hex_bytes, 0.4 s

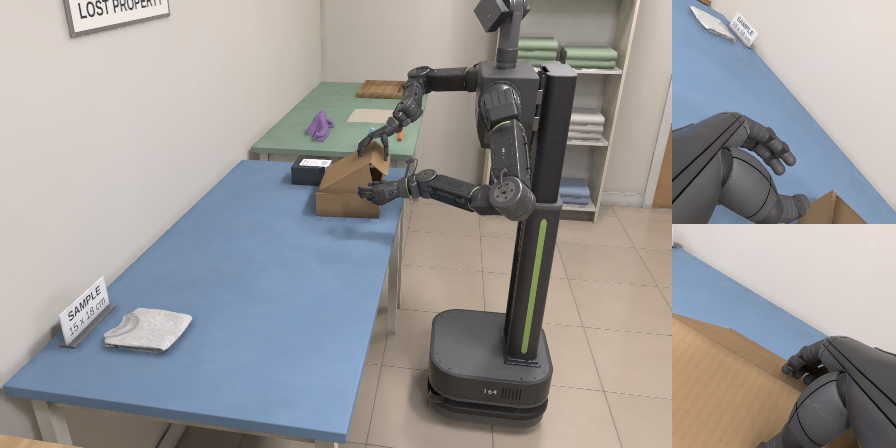R 124 645 1934, -18 94 -28, -98 -15 11, 76, tips 12 -3 104, 17 82 105, 3 88 105, -10 88 102, -24 83 89. L 86 665 1689, -60 19 78, 76 -18 62, 27, tips 13 -19 105, 20 -59 105, 5 -59 105, -9 -34 55, -18 -33 50. Base. Camera 821, 0 42 91, 100 1 0

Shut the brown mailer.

7E38118715B77F775437280183880480382B8198027E780A8047EF8097FF81A7F4800800800800800800ABF800800800800800800800800800800800800800800800800800800
